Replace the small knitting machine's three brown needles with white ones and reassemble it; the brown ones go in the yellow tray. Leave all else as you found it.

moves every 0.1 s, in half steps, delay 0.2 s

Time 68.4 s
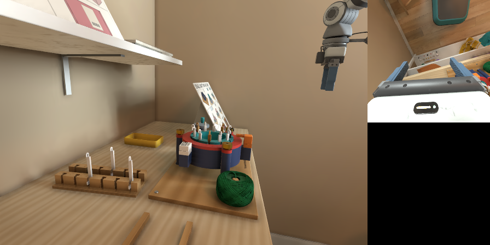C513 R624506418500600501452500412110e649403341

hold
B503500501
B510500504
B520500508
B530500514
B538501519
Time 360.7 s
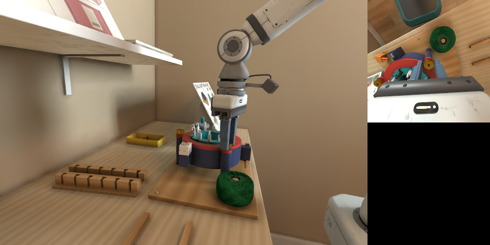C513 R530542366500600500454500411031e603434338

R500498500500374500500
R500500500500374500500
R500500500500376500500
R500500500500376500500
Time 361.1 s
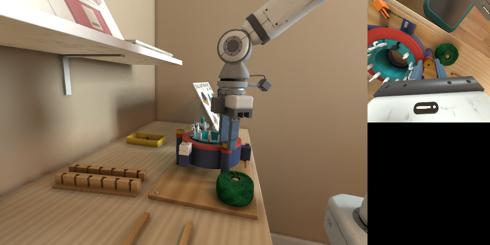C513 R530542366500600500541500409031e604434338

R500500500500374500500
R500500500500374500500
R500500500500374500500
R500500500500374500500
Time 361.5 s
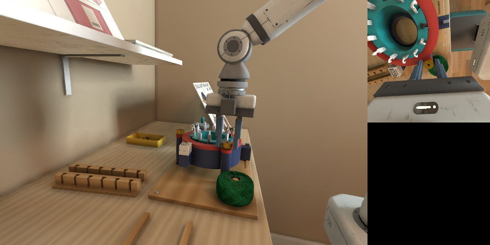C513 R530542366500600500597500475031e604434338

R500500500500382500500
R500500500500424500500
hold
hold
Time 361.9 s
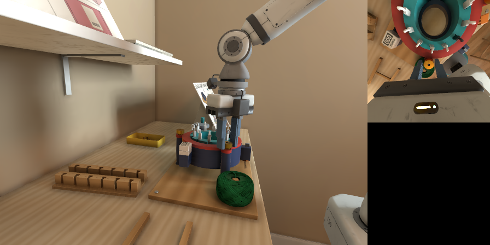C513 R530542366500600500583500556031e604434338

R500498500500500500500
hold
R500500500500500500469
R500500500500504500500
R502500501500514500500
R500500500500554500500
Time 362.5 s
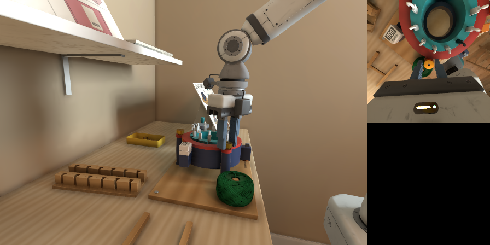C513 R530542366500600500580500560029e604434338

R500500500500596500500
R500500500500620500500
R500500500500626500500
R500500500500626500500
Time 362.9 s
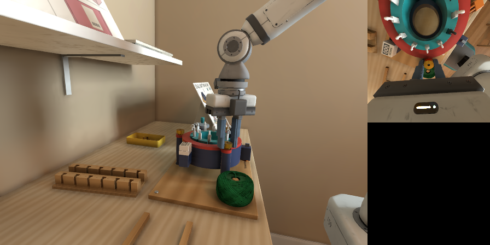C513 R530542366500600500598500517025e603434338

R500500500500626500500
R500500500500626500500
R500500500500626500500
R500500500500626500500
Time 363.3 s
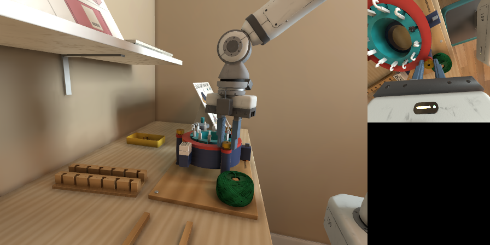C513 R530542366500600500575500434025e603434338

R500500500500626500500
R500500500500626500500
R500500500500626500500
R500500500501626498500
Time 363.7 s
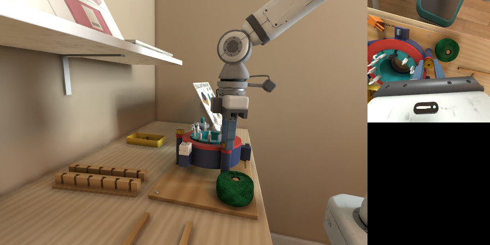C513 R530542366500600500495500400025e603434338

R500500500501624498500
R500500500500624500500
R500500500500626500500
R500500500500626500500
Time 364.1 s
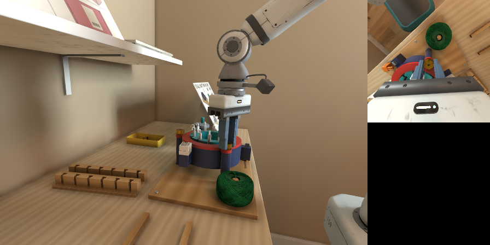C513 R530542366500600500419500441025e603434338

R500500500501626498500
R500500500501626498500
R500500500501626498500
R500500500501626498500
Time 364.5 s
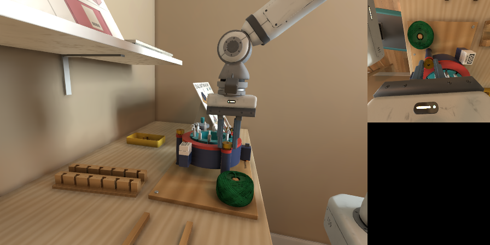C513 R530542366500600500404500527025e603434338

R500500500500626500500
R500500500500626500500
R500500500500616500510
R500500500500572500506
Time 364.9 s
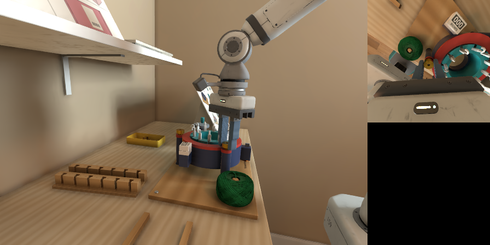C513 R530542366500600500461500592025e603434338

R500500500500518500500
R500500500500454500500
R500500500500408500500
R500500500500386500500
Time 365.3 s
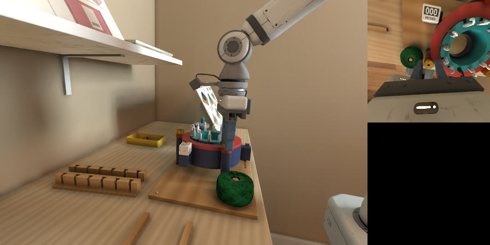C513 R530542366500600500498500600031e603434338

R500500500500382500500
R500500500500380500500
R500500500500380500500
R500500500500380500500
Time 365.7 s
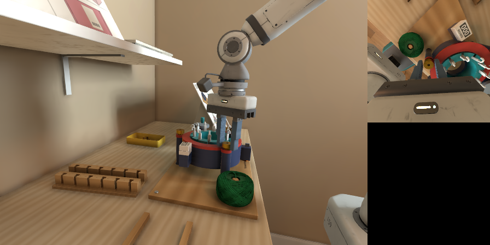C513 R530542366500600500427500568031e603434338

R501498498500382500500
R501498498500382500500
R500500500500380500500
R500500500500380500500
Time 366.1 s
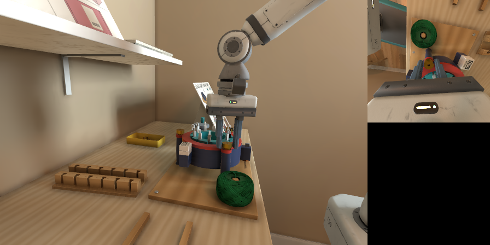C513 R530542366500600500401500490031e603434338

R500500500500380500500
R502500501500382500500
R502500501500382500500
R500500500500380500500
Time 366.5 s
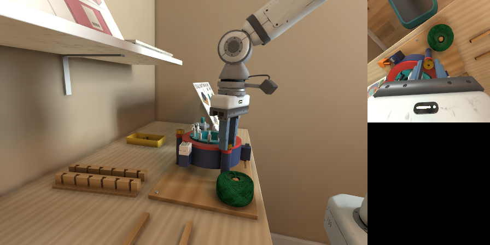C513 R530542365499600500443500418031e604434338

R500500500500380500500
R500500500500380500500
R500500500500382500500
R500498500500382500500
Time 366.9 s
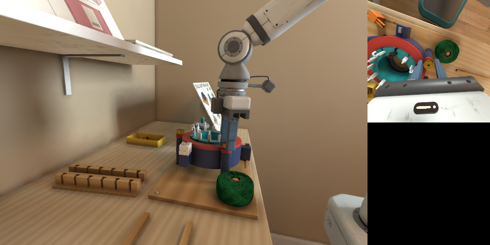C513 R530542366499600500524500403031e604434338

R500500500500380500500
R500500500500380500500
R500500500500388500500
R500498500500428500500
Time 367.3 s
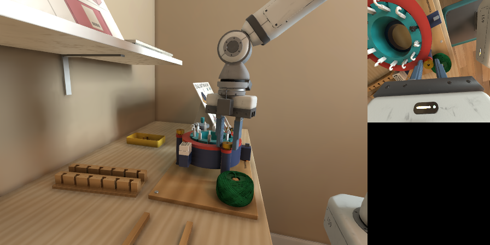C513 R530542366500600500589500454031e603434338

hold
R500500500
hold
R500500500500500500469
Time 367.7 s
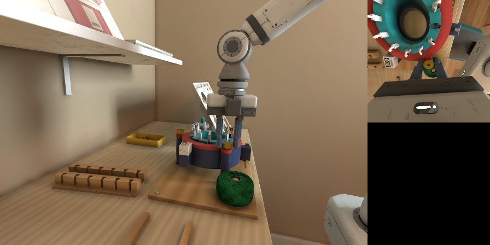C513 R530542366500600500600500495031e603434338

R500500500500502500500
R500500500500512500500
R500500500500550500500
R500500500500588500500
R500500500500610500500
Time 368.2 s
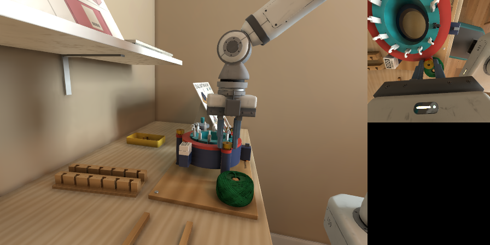C513 R530542366500600500599500488025e603434338

R500500500500614500500
R500500500501614498500
R500500500501614498500
R500500500500614500500
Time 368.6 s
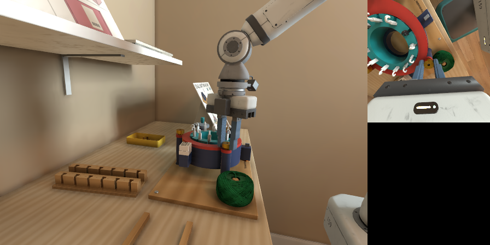C513 R530542366499600500563500422025e603434338

R500500500500614500500
R500500500500614500500
R500500500500614500500
R500500500500614500500
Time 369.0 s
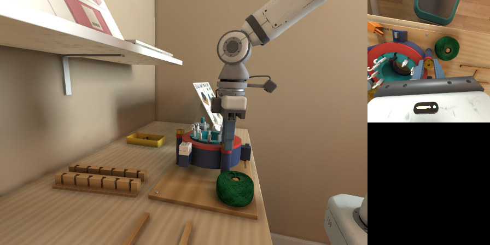C513 R530542366500600500487500401025e603434338

R500500500500614500500
R500500500500614500500
R500500500500610500500
R500500500501588498500
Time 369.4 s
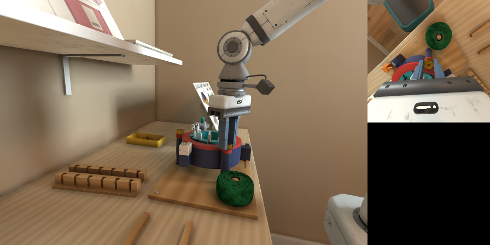C513 R530542366499600500419500441025e603434338

R500500500501564498500
R500500500500550500500
R500500500500546500500
R500500500500546500500
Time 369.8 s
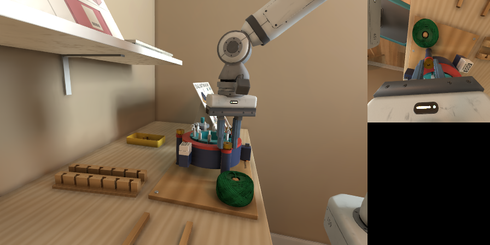C513 R530542366500600500400500496025e603434338

R500500500500546500500
R500500500500546500500
R500500500500546500500
R498500499500546500500
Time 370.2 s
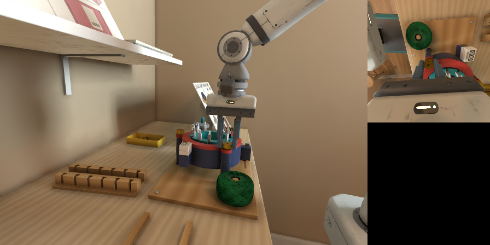C513 R530542366500600500404500528025e603434338

R498500499500546500500
R498500499500546500500
R498500499500546500500
R498500499500546500500
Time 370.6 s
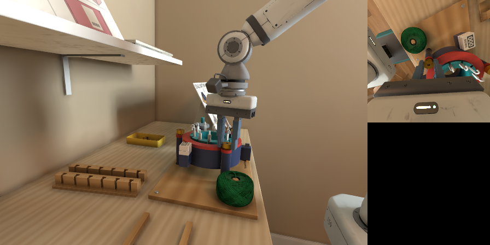C513 R530542366500600500419500558025e603434338

R498500499500546500500
R498500499500546500500
R498500499500546500500
R498500499500546500500
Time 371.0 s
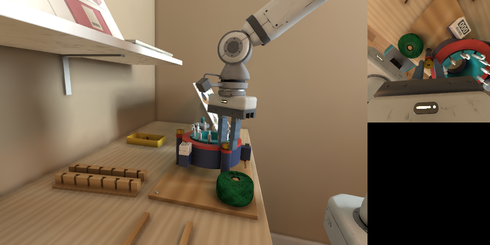C513 R530542366499600500442499582025e603434338

R498500499500546500500
R498500499500546500500
R500500500500546500500
R502500501500534500500
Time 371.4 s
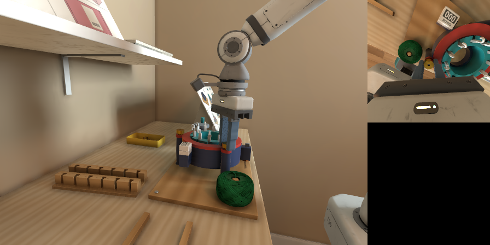C513 R530542366500600500472500596024e603434338

R500500500500522500500
R500500500500518500500
R500500500500516500500
R500500500500496500500
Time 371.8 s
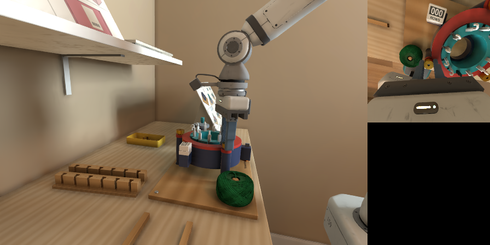C513 R530542366500600500493500600023e603434338

hold
hold
hold
hold
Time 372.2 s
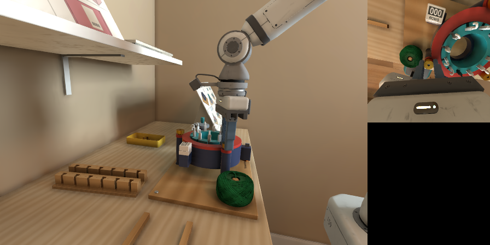C513 R530542366500600500494500600023e603434338

R500500500500500500510
R500500500500500500508
hold
hold
hold
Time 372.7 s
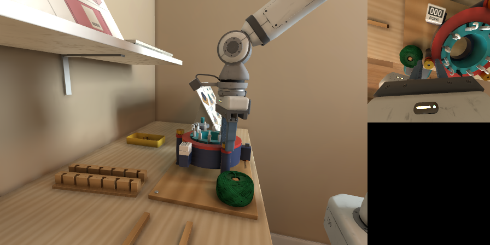C513 R530542366500600500493500600031e603434338

hold
R500486500
R500470500500496500500
R500464500500482500500
R500464500500466500500
R500464500500444500500
